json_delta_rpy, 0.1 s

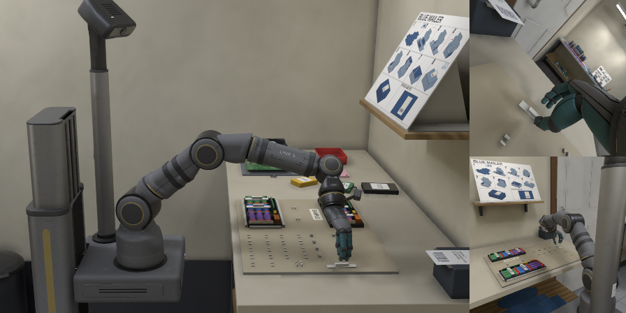R 578 -211 43, 0 -9 -100, 6 -99 9, 26, tips 13 20 104, 20 58 105, 5 59 105. Base. Camera 264 -1561 668, 3 96 -27, 100 -3 1

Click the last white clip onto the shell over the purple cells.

{"arm": {"position": {"x": 0.3, "y": -0.5, "z": -5.4}, "grip": 0.23, "thumb": {"thumb_x": 0.1, "thumb_y": 1.6, "thumb_z": 0.0}, "index": {"index_x": 0.0, "index_y": -1.1, "index_z": 0.0}}}
